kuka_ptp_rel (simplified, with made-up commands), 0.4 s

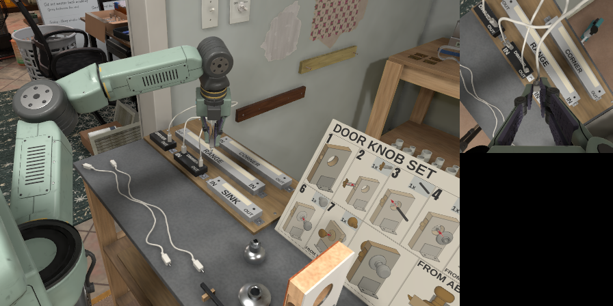R joints -73 115 79 91 77 97 -76, 720 239 159, 12 19 -97, 83 -56 0, 12. Torso joints 567. Base. Camera 220 -404 659, 55 62 -56, 77 -64 4

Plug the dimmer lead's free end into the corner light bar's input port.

PTP_REL {A1 1.44, A2 -4.47, A3 1.21, A4 -0.55, A5 16.64, A6 -7.70, A7 8.97}
GRIP(0.1)
